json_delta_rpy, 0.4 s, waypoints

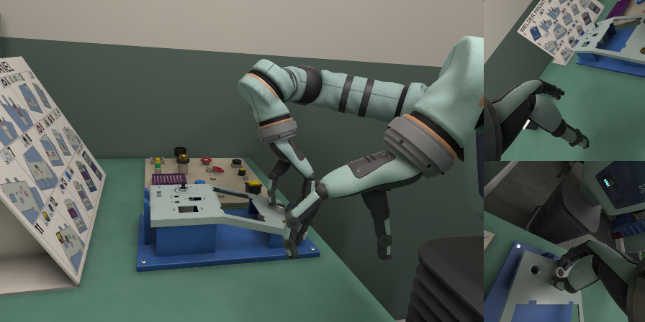R 499 -106 45, 28 3 -96, -89 38 -25, 22, tips 13 22 104, 20 57 106, 6 57 105. L 504 133 103, 0 0 -100, -99 15 0, 81, tips 13 10 103, 17 -88 105, 3 -88 105. Base. Camera 661 447 294, -15 -94 -29, -99 13 7

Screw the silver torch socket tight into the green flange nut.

{"right": {"position": {"x": -0.4, "y": -0.6, "z": -0.4}, "rotation": {"roll": -0.2, "pitch": 0.3, "yaw": 0.3}, "grip": 0.24, "thumb": {"thumb_x": -1.0, "thumb_y": 1.8, "thumb_z": 0.0}, "index": {"index_x": -0.1, "index_y": -3.0, "index_z": 0.0}, "middle": {"middle_x": 0.0, "middle_y": -3.4, "middle_z": -0.1}}, "left": {"position": {"x": -0.3, "y": -0.5, "z": 0.1}, "thumb": {"thumb_x": -0.2, "thumb_y": 0.8, "thumb_z": -0.1}, "index": {"index_x": 0.0, "index_y": 0.0, "index_z": 0.1}, "middle": {"middle_x": 0.1, "middle_y": -0.1, "middle_z": -0.1}}}
